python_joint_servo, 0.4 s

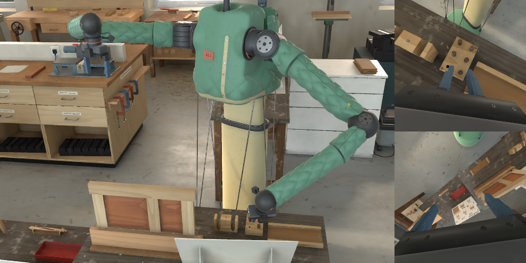R joints 96 61 -78 120 -79 103 -120, 640 -296 676, 0 0 -100, 0 100 0, 110. L joints 22 65 -57 101 90 -76 64, 485 413 81, -41 -35 -84, -64 77 -1, 30. Torso joints 924. Base. Camera 1813 1067 1231, -73 -53 -44, -57 82 -4
right.servo_j([1.684, 1.070, -1.363, 2.094, -1.371, 1.806, -2.088])
right.gripper.move(0.110)
left.servo_j([0.378, 1.127, -1.000, 1.762, 1.571, -1.331, 1.112])
left.gripper.move(0.030)
torso.move(0.924)
base.move(0.000, 0.000, 0.000)

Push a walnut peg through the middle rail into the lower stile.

left.servo_j([0.382, 1.130, -1.010, 1.753, 1.595, -1.341, 1.108])
